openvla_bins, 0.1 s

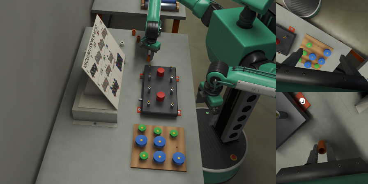R 67 -211 1754, -6 69 72, -85 -42 33, 22. L 272 78 1175, -5 69 72, 28 70 -65, 110. Base. Camera 1151, 5 -69 -72

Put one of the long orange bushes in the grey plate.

131 122 112 128 120 119 33 128 128 128 128 128 128 255 128 128 128
